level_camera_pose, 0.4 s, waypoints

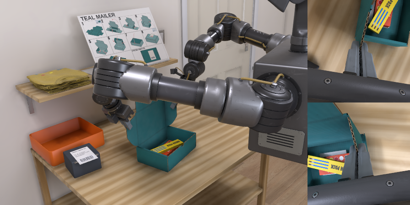R 61 526 1272, -42 87 27, 55 0 84, 2. L -131 528 1088, 31 86 40, 80 -1 -60, 2. Camera 714, -2 37 93, 100 6 0
R515632568458587527555500584002 L467632522531586540580499440002

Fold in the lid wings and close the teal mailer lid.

R513632566466587535572500570000 L467633522531586540580499440000
